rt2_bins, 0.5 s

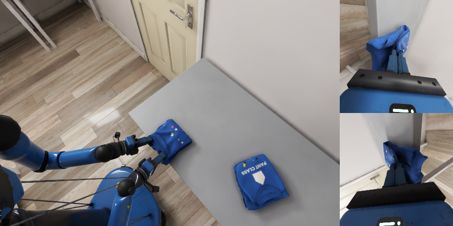R 443 -46 63, 87 17 -47, -47 0 -88, 5. L 443 63 64, 87 -17 -46, 47 0 88, 5. Base. Camera 407 -294 985, 20 39 -90, 78 -62 -9

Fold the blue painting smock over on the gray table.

0 123 127 124 128 123 130 236 123 128 125 126 122 126 255 128 128 128
